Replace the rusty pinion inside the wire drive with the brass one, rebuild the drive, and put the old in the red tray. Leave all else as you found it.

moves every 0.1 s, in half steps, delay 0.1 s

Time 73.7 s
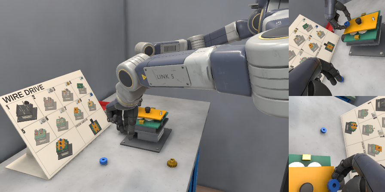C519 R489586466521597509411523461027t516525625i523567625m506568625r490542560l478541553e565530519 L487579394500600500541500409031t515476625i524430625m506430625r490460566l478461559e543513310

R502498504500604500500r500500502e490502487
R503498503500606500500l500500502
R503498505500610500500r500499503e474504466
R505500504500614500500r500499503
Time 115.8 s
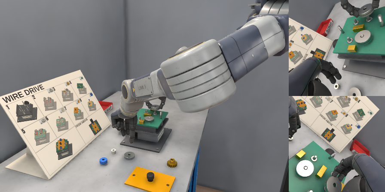C519 R512583468500600500404500527031t515524624i524570625m506570625r490541558l479541552e586548523 L486593424500600500543500410041t515481625i524425626m506425625r490460564l479461559e521516330

R516472578500478500500 L528422536500476500500e484472513
R523486599500472500500 L534446543500470500500e480496528
R524498607500466500500 L536470548500466500500
R522500609500466500500e597462546 L533486548500466500500
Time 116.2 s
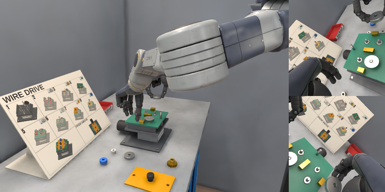C519 R516579489500600500400500505031t515524624i524570625m506570625r490542556l478542551e604542535 L493578433500600500562500422041t515481625i524425626m506425625r490460566l479461559e517515334

R521508607500468500500e586462534 L533496545500466500500
R520524602500468500500e573470521 L533500545500464500500
R520550586500472500500e555488506 L535500546500464500500
R515574567500480500500e533510494 L537500546500466500500
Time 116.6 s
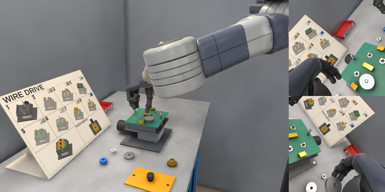C519 R520583509500600500401500484031t515524624i524570625m506570625r490542556l478542551e620536539 L499578442500600500579500438041t515481625i524425626m506425625r490460566l479461559e512522349

R510594539500486500500e515530484 L532512539500470500500
R505604517e503540477 L523536529500478500500
R503598503e497538475 L513552516500486500500
R503584497e492532478 L507554504
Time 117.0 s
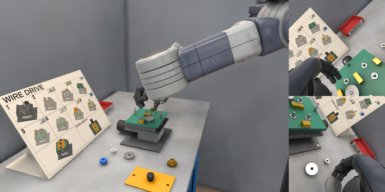C519 R521607517500600500403500476031t515524624i524570625m506570625r490542556l478542551e622543535 L505584451500600500590500456041t515481625i524425626m506425625r490460566l479461559e510529362

R501562496t501522494m500489496r500501500 L504546498
R501540496 L503534497
R503520497 L501520498
R503506497
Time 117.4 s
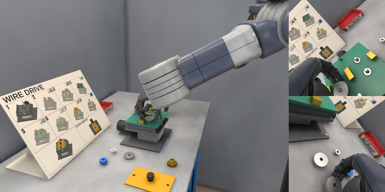C519 R521617517500600500403500476031t515524624i524570625m506570625r490543556l478542551e621547532 L505592451500600500590500456041t515481625i524425626m506425625r490460566l479461559e512533362

hold
Lm501499500
hold
Lm501498500
Rt500517496i499491498m500492497 Lt500495500i500505500m500503501
Rt500506499i500497499m500497499 L501500498i500506500m500504501
